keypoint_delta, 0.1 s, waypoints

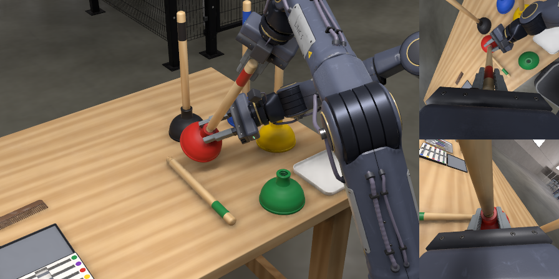R -28 742 1141, -94 33 -6, -25 -54 80, 32. L 66 519 1024, -36 85 39, 83 48 -28, 21. Camera 869, -2 56 83, 100 3 0

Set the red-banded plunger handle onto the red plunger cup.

R501499498497497507501505496 L504505497481493498507498508
